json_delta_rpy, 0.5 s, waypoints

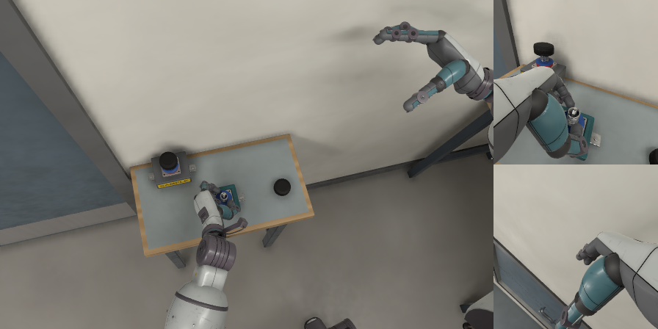R 569 -240 610, 16 99 -5, 96 -15 23, 119, tips 21 -14 152, 30 130 154, 6 130 155. L 638 97 43, 21 -60 -77, -95 -32 -1, 20, tips 24 -29 133, 25 -85 135, 9 -54 84. Camera 341 266 1284, 27 -21 -94, -48 -88 6

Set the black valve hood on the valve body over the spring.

{"right": {"position": {"x": 0.0, "y": -0.1, "z": -0.1}, "thumb": {"thumb_x": -0.1, "thumb_y": 0.0, "thumb_z": 0.0}, "middle": {"middle_x": -0.1, "middle_y": 0.0, "middle_z": 0.0}}, "left": {"position": {"x": -7.3, "y": 16.7, "z": 20.9}, "rotation": {"roll": 1.0, "pitch": 0.5, "yaw": -0.5}, "grip": 0.27, "thumb": {"thumb_x": -1.1, "thumb_y": 6.7, "thumb_z": 3.2}, "index": {"index_x": -1.9, "index_y": -9.6, "index_z": 2.6}, "middle": {"middle_x": 0.0, "middle_y": -0.1, "middle_z": 9.2}}}
